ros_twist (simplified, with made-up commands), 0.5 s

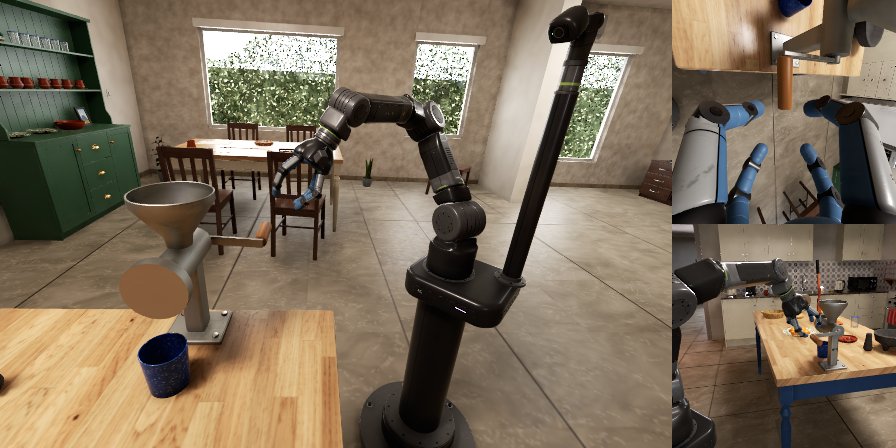R 480 -251 263, 53 -25 -81, -2 -96 28, 67, tips 0 -41 147, 41 0 147, 0 42 146, -42 0 147. Camera 946 309 498, -70 -60 -39, -67 74 5

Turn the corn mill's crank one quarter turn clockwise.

finished: true
